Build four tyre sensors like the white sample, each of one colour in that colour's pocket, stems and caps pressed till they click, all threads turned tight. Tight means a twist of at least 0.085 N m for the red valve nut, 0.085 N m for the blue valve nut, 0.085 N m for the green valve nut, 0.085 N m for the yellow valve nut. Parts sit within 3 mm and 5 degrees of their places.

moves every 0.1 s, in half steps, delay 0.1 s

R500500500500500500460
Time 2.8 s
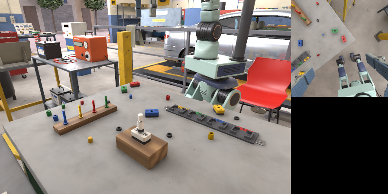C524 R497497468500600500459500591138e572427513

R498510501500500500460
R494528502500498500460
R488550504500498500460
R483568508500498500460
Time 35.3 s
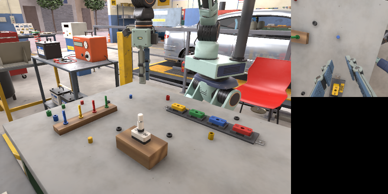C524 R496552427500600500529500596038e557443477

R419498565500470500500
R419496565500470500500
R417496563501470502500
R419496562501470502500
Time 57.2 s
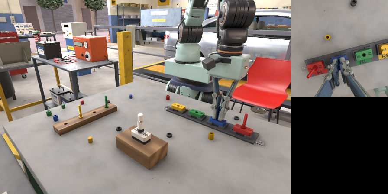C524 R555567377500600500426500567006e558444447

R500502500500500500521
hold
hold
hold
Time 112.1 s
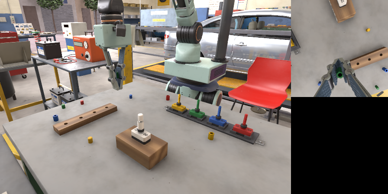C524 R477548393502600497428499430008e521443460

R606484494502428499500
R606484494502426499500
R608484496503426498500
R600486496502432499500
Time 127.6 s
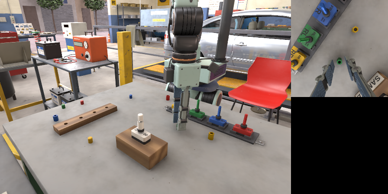C524 R523571373499600500516500401034e527451445

hold
hold
hold
R500500500500500500466
hold
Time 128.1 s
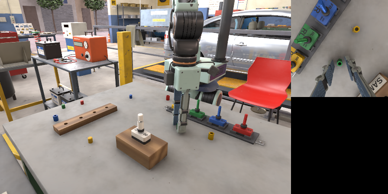C524 R523573373499600500516500401034e527451444

hold
hold
hold
hold
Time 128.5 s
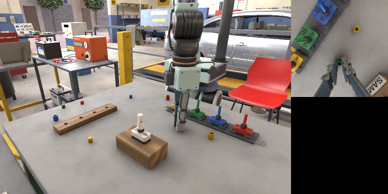C524 R523573373499600500516500401013e527451444

hold
hold
R500490500
R500472500
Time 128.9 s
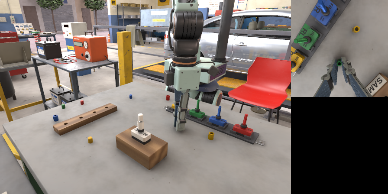C524 R523573373499600500516500401013e527451444

R506452505500488500500
R518436517500466500500
R531428531500450500500
R546430543502442499500
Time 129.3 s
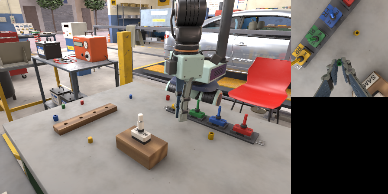C524 R524566374499600500523500403013e528447450

R555442549502440499500
R555454549503438500500
R547476542503446500500
R534502532502462499500
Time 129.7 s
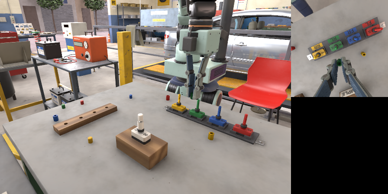C524 R535551384499600499563500422013e532438462

R522520519502478499500
R508526507502490499500
R504520502
R500510500499500498500
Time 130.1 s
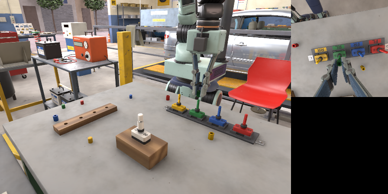C524 R541553390499600500581501441013e533437464

R500502500
hold
hold
R500502500
R500504500500502503500
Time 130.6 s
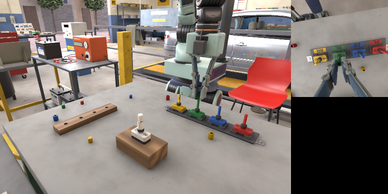C524 R541554390500600500581500441013e533437463

R500512500
R500520500500500500500
R500532500
R497540500
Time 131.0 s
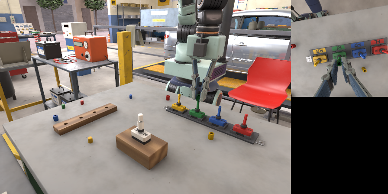C524 R541557390499600500580501440013e533438462

R500532500
R500516500498508501500
R500504500498548501500
R500502500500592500500
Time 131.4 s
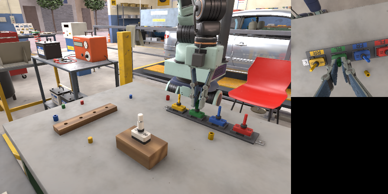C524 R541563390499600500579501439013e531440459

R500502500500612500500
R500502500500616500500
R500502500500616500500
R500502500500614500500
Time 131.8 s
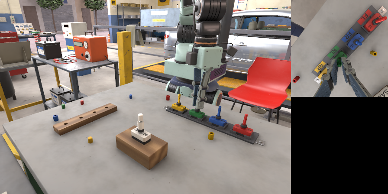C524 R541563390499600500514500401013e537438458

R500502500500614500500e534498495
R500502500500616500500
R500502500501616502500
R500502500500616500500
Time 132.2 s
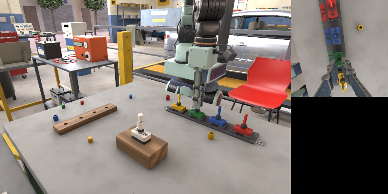C524 R541563390499600500442500418013e543438458

R500502500500616500500
R500502500500614500500
R500502500500614500500
R500502500500616500500
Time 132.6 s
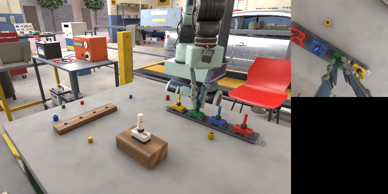C524 R541563390499600501400500492013e548438457

R500502500500614500500
R500502500501616502500
R500502500501616502500
R500502500500614500500
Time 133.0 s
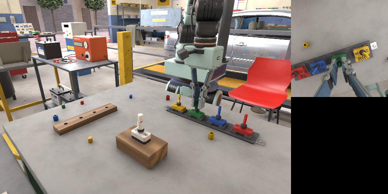C524 R541563390500600501439499579013e553438456

R500502500498614501500
R500502500498616501500
R499502498500616500500
R499502498500616500500
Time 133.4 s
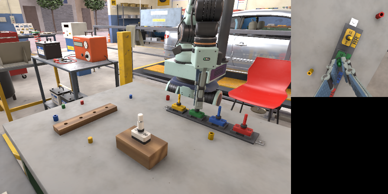C524 R541563390500600500521500598013e559438456

R500502500501616502500e538508494
R500502500501606502500
R500502500500564500500
R500502500500522500500
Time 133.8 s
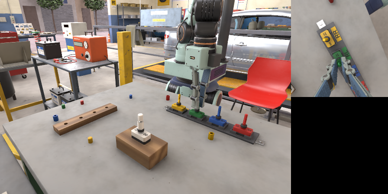C524 R541563390500600500587500549013e566439455

hold
hold
R500502500500498500511
hold
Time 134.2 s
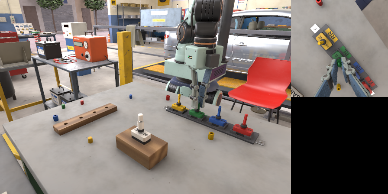C524 R541563390500600500592500539013e566440455

hold
hold
R500500500500492500500
R500500500500452500500
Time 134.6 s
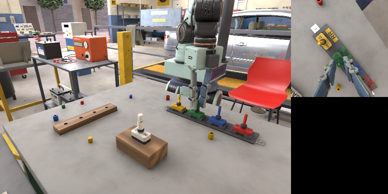C524 R541563390500600500592500540024e566440455

R500500500500408500500
R500498500500388500500
R500498500500386500500
R500500500500386500500
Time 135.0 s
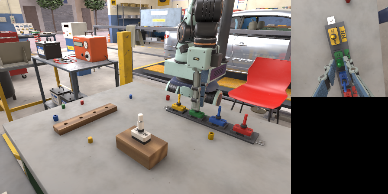C524 R541563390500600500555500584024e562439455

R500500500500386500500
R500500500500386500500
R500500500500384500500
R499500498500384500500
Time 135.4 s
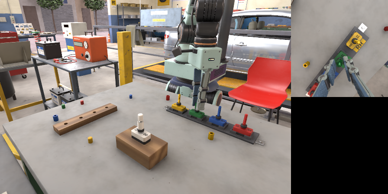C524 R541563390500600500472500596024e556438456

R498500501500386500500
R500500500500384500500
R500500500500384500500
R500500500500386500500
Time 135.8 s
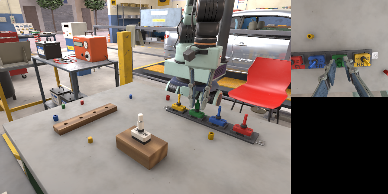C524 R541563390499600500408500540024e550437457

R500500500500388500500
R500500500500386500500
R500500500500386500500e483502501
R500500500500384500500
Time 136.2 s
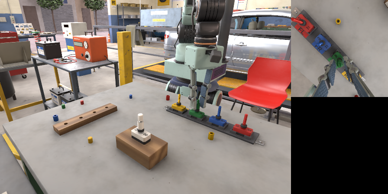C524 R541563390499600500406499466024e545438458

R501500502500384500500
R498500501500384500500
R500500500500386500500
R500500500500386500500
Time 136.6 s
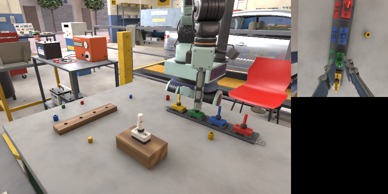C524 R541563390500600500477500403024e540438458

R500500500500386500500
R500500500500384500500
R500500500500394500500
R500500500500434500500
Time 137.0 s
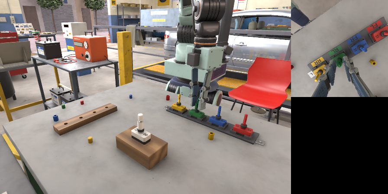C524 R541563390500600500559500419024e533439459

R500500500500476500500
hold
hold
R500500500500502500476
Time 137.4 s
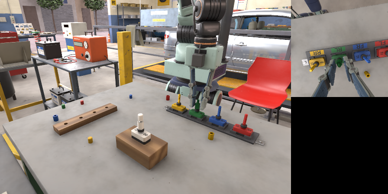C524 R541563390499600500581501441024e531440459

hold
R500500500500500500500
hold
hold
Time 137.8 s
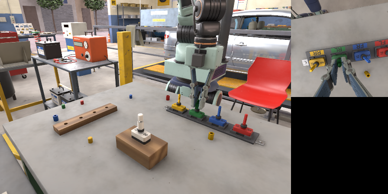C524 R541563390499600500580501440013e531440459

hold
R500500500500508500500
R500500500500548500500
R500500500500592500500
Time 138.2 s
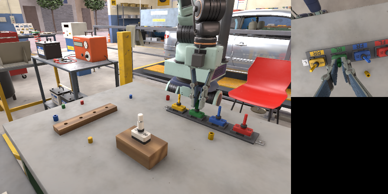C524 R541563390500600500580500440013e531440459

R500500500500612500500
R500500500500614500500
R500500500501616502500
R500500500501616502500
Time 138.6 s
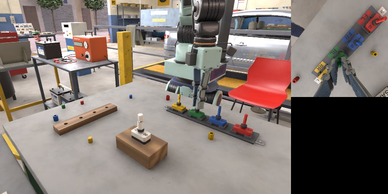C524 R541563390500600500515500401013e537438458

R500500500500614500500
R500500500500614500500
R500500500500616500500
R500500500500616500500
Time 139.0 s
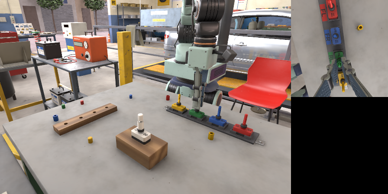C524 R541563390500600500433500425013e542438458

R500500500500616500500
R500500500500614500500e532500496
R500500500500614500500
R500500500500614500500
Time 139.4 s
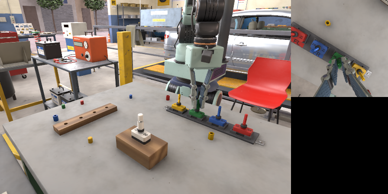C524 R541563390500600500400500503013e548437457

R500500500500614500500
R500500500500616500500
R500500500500616500500
R500502500500616500500
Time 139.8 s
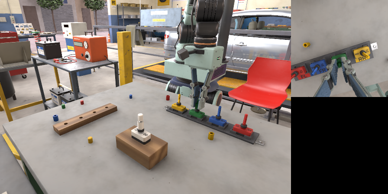C524 R541563390500600500438500579013e554438457

R500502500500616500500
R500500500500614500500
R500500500500614500500
R500502500500614500500
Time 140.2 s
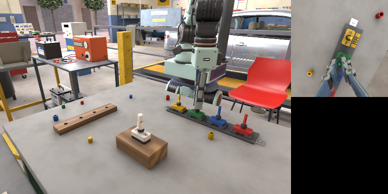C524 R541563390500600500521500598013e559438456

R500502500501612502500
R500502500501606502500
R500500500500568500500
hold
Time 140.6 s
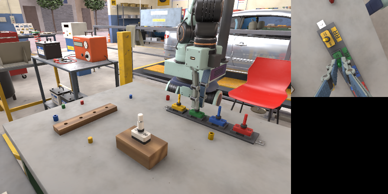C524 R541563390500600500587500549013e565439455

hold
hold
R500500500500500500511
hold
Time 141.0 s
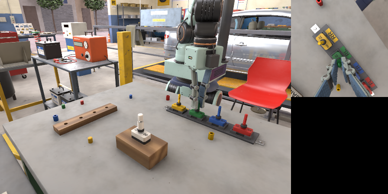C524 R541563390500600500592500540013e566440455

hold
hold
R500500500500474500500
R500500500500428500500
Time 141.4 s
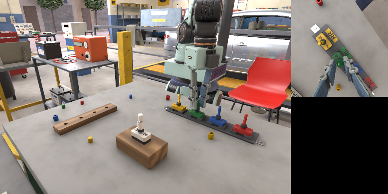C524 R541563390500600500592500540024e566440455

R499500498500396500500
R499500498500386500500
R500500500500386500500
R500500500500384500500
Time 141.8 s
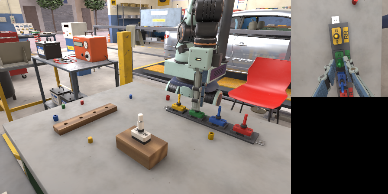C524 R541563390500600500546500589024e561439455

R500500500500384500500
R500500500500386500500e481496505
R500500500500384500500
R501500502502384499500
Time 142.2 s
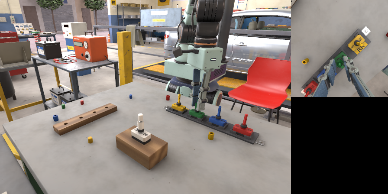C524 R541563390499600500462500592024e555438456

R498500501502386499500
R500500500500386500500
R500500500500384500500
R500500500500384500500
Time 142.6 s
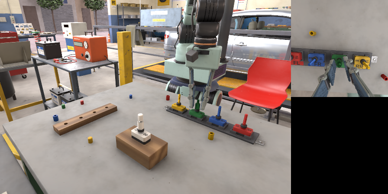C524 R541563390499600500404499530024e550437457

R500500500502384499500
R500500500502386499500
R500500500500386500500
R500500500500386500500
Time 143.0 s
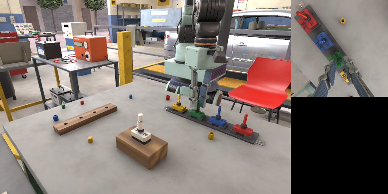C524 R541563390499600500411499455024e544438457

R500500500500386500500
R500500500500384500500e480502503
R500500500500384500500
R502500499502386499500
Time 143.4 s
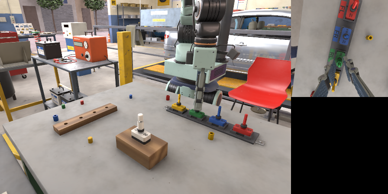C524 R541563390499600500488500401024e539438458

R500500500502386499500
R498500501499386498500
R500500500499410498500
R500500500500456500500
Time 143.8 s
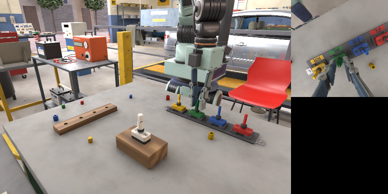C524 R541563390499600500559501419024e533439458

hold
hold
hold
R500500500500500500476
hold
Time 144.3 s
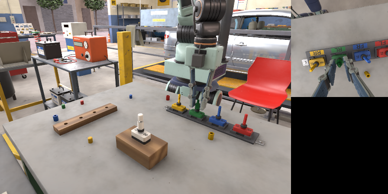C524 R541563390499600500581501441024e531440459

hold
hold
hold
hold
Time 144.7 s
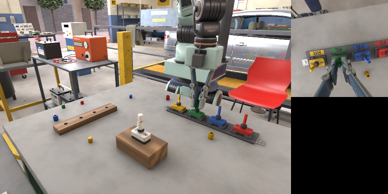C524 R541563390499600500581501441013e531440459

R500500500500526500500
R500500500500574500500
R500500500500604500500
R500500500500614500500
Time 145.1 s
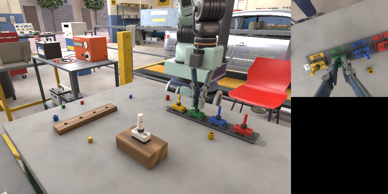C524 R541563390500600500563500423013e533439458

R500500500500614500500
R500500500500614500500
R500500500501614502500
R500500500501614502500
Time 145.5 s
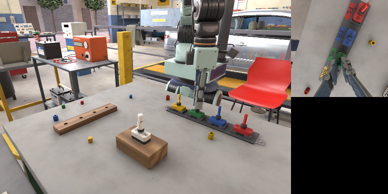C524 R541563390500600500481500402013e539438458

R500500500500616500500
R500500500500614500500
R500500500500614500500
R500500500501616502500
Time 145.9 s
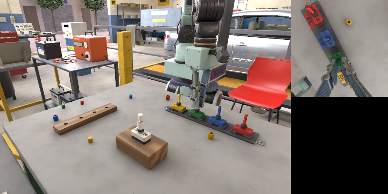C524 R541563390500600500413500451013e544438457

R500500500500616500500e532500496
R500502500500614500500
R500502500500614500500
R500500500501616502500
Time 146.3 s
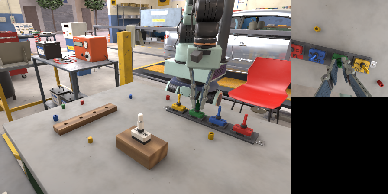C524 R541563390500600500403500525013e551438457

R500502500501614502500
R500502500500616500500
R500502500500616500500
R500502500500614500500
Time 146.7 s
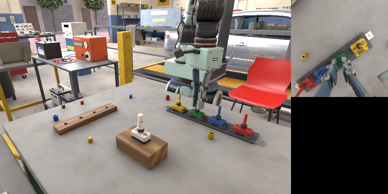C524 R541563390500600500467500594013e556438456

R500502500500612500500
R500502500500614500500
R500502500501616502500
R500502500501616502500
